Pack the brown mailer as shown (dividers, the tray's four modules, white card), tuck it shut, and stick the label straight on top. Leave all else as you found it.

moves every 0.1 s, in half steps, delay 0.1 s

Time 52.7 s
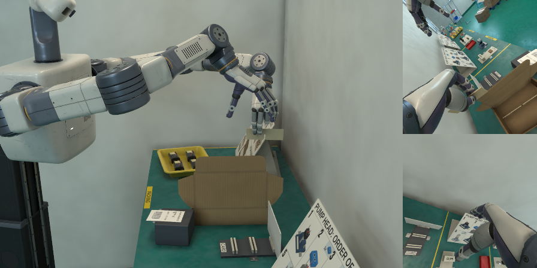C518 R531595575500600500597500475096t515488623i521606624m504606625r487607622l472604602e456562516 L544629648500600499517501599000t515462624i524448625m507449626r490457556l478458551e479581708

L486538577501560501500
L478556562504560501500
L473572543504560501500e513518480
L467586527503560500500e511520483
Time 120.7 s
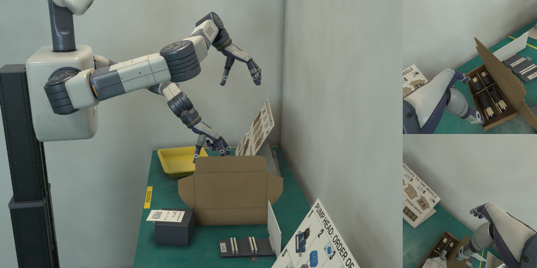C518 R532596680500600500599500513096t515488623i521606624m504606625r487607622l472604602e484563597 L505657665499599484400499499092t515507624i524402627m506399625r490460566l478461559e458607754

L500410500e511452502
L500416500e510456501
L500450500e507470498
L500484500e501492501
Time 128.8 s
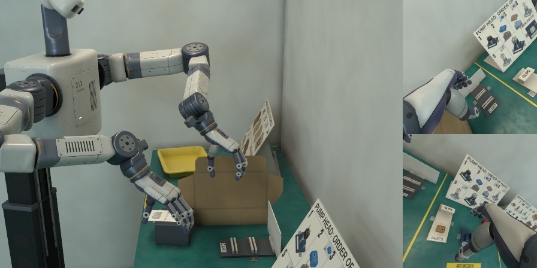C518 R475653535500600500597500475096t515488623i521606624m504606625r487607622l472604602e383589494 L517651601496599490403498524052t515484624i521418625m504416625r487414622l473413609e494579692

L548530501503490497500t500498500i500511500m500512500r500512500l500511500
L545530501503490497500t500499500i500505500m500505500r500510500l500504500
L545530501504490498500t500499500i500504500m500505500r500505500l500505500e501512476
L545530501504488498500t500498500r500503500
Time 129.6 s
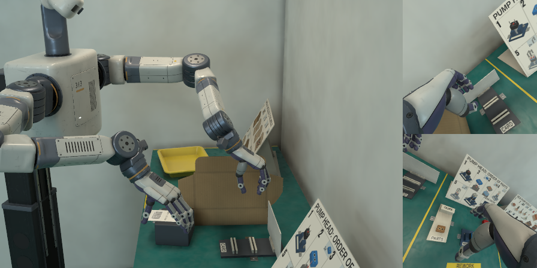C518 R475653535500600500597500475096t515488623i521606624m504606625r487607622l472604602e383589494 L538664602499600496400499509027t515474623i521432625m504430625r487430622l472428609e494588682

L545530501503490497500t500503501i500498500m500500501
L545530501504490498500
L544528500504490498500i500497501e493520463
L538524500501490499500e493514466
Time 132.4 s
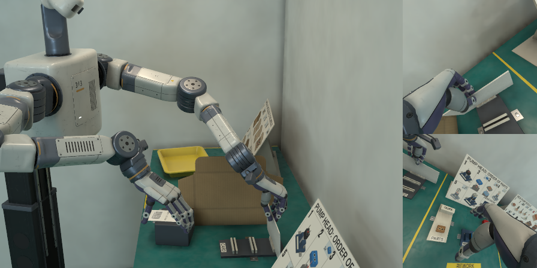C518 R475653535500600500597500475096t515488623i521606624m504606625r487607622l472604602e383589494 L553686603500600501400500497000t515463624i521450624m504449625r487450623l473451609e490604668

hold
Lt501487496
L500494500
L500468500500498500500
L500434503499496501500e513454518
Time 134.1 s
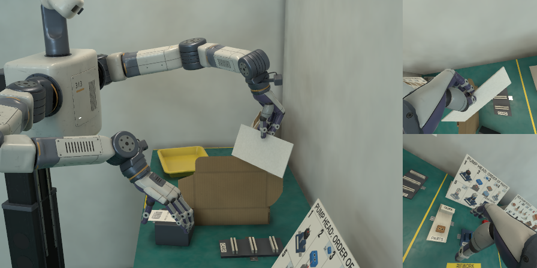C518 R475653535500600500597500475096t515488623i521606624m504606625r487607622l472604602e383589494 L545621619472594480421466449000t516462624i521448626m504450625r488452622l473451609e493570686

L460484596489472517500e491492609
L454494605488472516500e485502619
L452500611489474515500
L452502611488474513500
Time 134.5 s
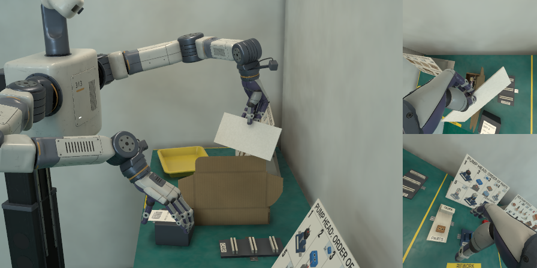C518 R475653535500600500597500475096t515488623i521606624m504606625r487607622l472604602e383589494 L535618641468588466437453438000t516462624i521448626m504450625r488453622l473451609e490570711

L450504609486474515500
L450506609485474513500
L454516599486474512500e440522606
L461528586486474512500e442518586
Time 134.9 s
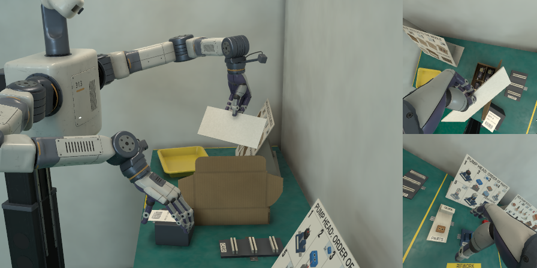C518 R475653535500600500597500475096t515488623i521606624m504606625r487607622l472604602e383589494 L526619661469582452453442433000t516462624i521448626m504450625r488453622l473451609e482574731

L469542569485474510500
L475556553485474510500
L484574535485474508500
L492590520483474506500
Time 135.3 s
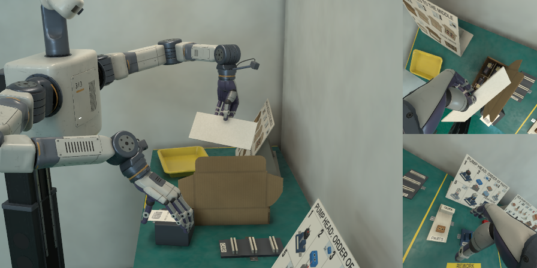C518 R475653535500600500597500475096t515488623i521606624m504606625r487607622l472604602e383590494 L519629674474573437471432433000t516462624i521448626m504450625r488453622l473451609e469579748

L497602506483472506500
L503612494483472506500t499488496m500502499
L505618488483474503500e496534502
L505616488485474502500e499532499
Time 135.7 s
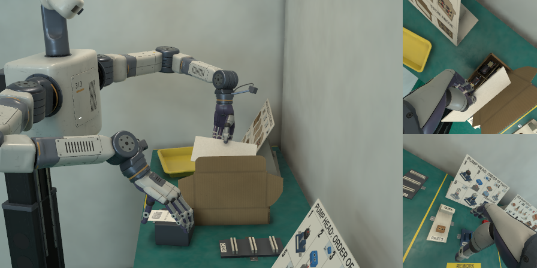C518 R475653535500600500597500475096t515488623i521606624m504606625r487607622l472604602e383589494 L520655674487562422489421439000t516462624i521448626m504450625r488453622l473451609e464589752

L502610489485474502500e500532497
L503600491486476501500
L503566494490484499500
L500530497
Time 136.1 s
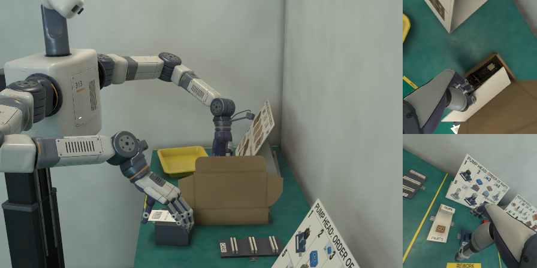C518 R475653535500600500597500475096t515488623i521606624m504606625r487607622l472604602e383589494 L521675671500553415500415447000t516462624i521448626m504450625r488453622l473451609e465596751

L499510499499498499500
hold
hold
hold
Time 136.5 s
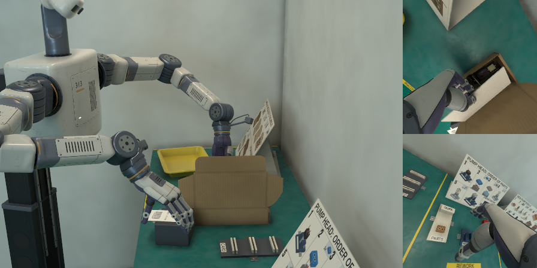C518 R475653535500600500597500475096t515488623i521606624m504606625r487607622l472604602e383589494 L521676671501553415500415447000t516462624i521448625m504450625r488453622l473451609e465597751

hold
L504510493504506490500
L505522486508512480500
L502530486508510483500
L501534490504506490500
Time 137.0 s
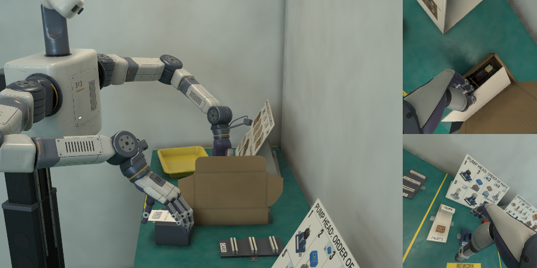C518 R475653535500600500597500475096t515488623i521606624m504606625r487607622l472604602e383589494 L521680669501556417488418444000t516462624i521448625m504450625r488453622l473451609e466598750

L500538497501502496500
L499540501
L500532500
L500522500
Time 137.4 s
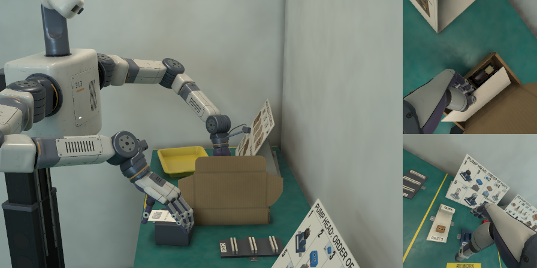C518 R475653535500600500597500475096t515488623i521606624m504606625r487607622l472604602e383589494 L521688669502557418486418444000t516462624i521448625m504450625r488453622l473451609e467602748

L500510500
L500504500
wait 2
Lt499491497i499506498m501501500r500502499
Lt500497499i500502499m500501500r500501500
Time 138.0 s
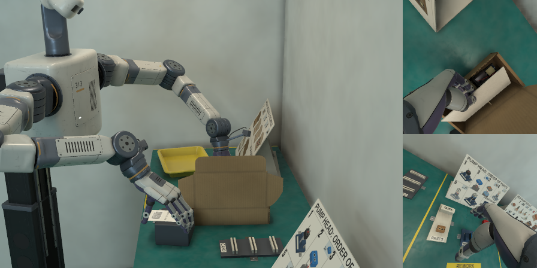C518 R475653535500600500597500475096t515488623i521606624m504606625r487607622l472604602e383589494 L521690669502557418486419444000t516462624i521448626m504450625r488453622l473451609e467602747

Lt500501500i500499500m500499500r500499500l500499500
Lt500503500i500496500m499497500r500496500l500496500
Lt500505500i500495500m500494500l499495500
Lt499507500i500488501m500490500r500489500l500487500
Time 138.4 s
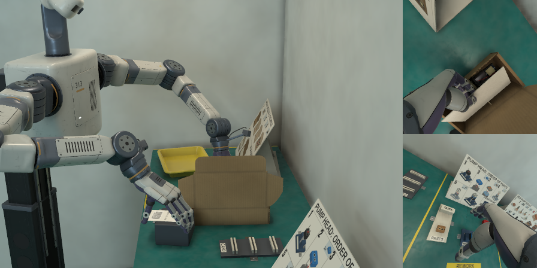C518 R475653535500600500597500475096t515488623i521606624m504606625r487607622l472604602e383589494 L521690669502557418486419444003t516465624i521446626m503448625r488450622l473449609e467602747

Lt499503500i500493500
Lt499500500i500497500r500493499
L499498501t500498500r500495500l500496500
L499492513
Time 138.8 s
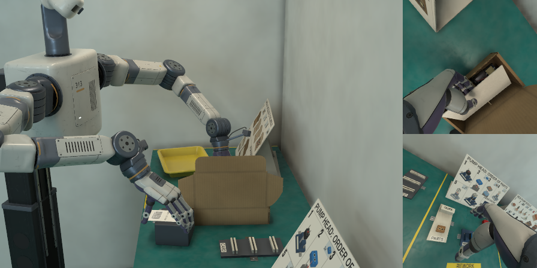C518 R475653535500600500597500475096t515488623i521606624m504606625r487607622l472604602e383589494 L521690669502557418486419444015t515469624i521438626m504439625r487441621l473437609e467602747

L501484523
L499482521
L499486513504500501500
L500496492510498504500
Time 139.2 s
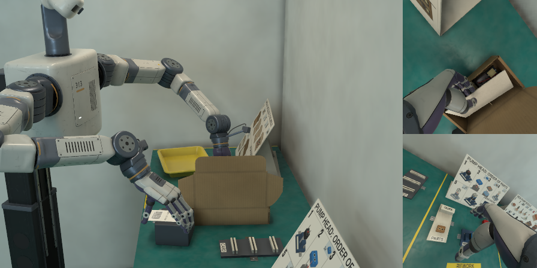C518 R475653535500600500597500475096t515488623i521606624m504606625r487607622l472604602e383589494 L521687673502557418486419443014t515468624i521439626m504439625r487438622l472436609e465600750

L500506470514494508500e530498471
L500510459517494508500e541498459
L501510457517494508500
L500510456519494509500
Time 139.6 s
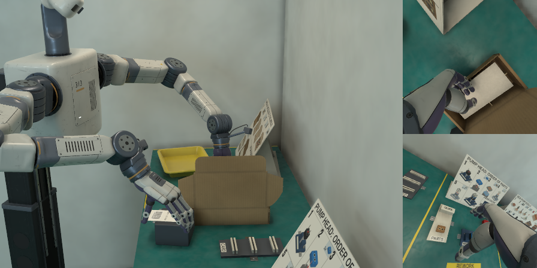C518 R475653535500600500597500475096t515488623i521606624m504606625r487607622l472604602e383589494 L521688668501565424491424436014t515468624i521439626m504439625r487438622l472436609e471600744

L498510458517494508500
L497518470512494505500
L499522483507496504500
L500518492
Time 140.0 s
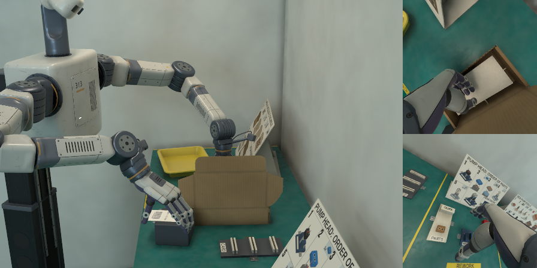C518 R475653535500600500597500475096t515488623i521606624m504606625r487607622l472604602e383589494 L521692659501574432499432426014t515468624i521439626m504439625r487438622l472436609e479603733

L500508497501500501500
L499502499
hold
hold
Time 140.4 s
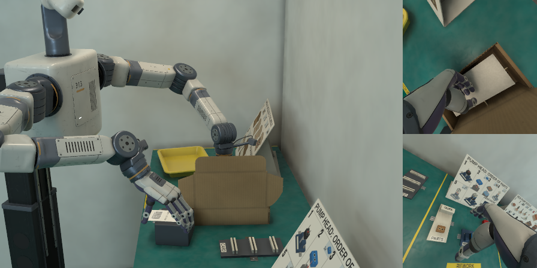C518 R475653535500600500597500475096t515488623i521606624m504606625r487607622l472604602e383589494 L521693658500574433500433426014t515468624i521439626m504439625r487438622l472436609e479603732

hold
hold
R508498551523496499500
R516492600547492497500e524500501
R518484615555492497500e528502502
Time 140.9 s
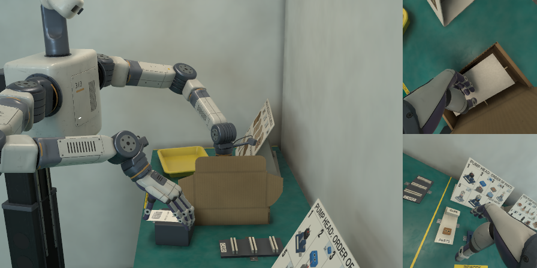C518 R477652546501599517597503478096t515488623i521606624m504606625r487607622l472604602e386590494 L521693658500574433500433426014t515468624i521439626m504439625r487438622l472436609e479603732

R517478617559492498500e530504503 L501502501
R511470614561494499500
R510462610561496499500
R510452607562498501500
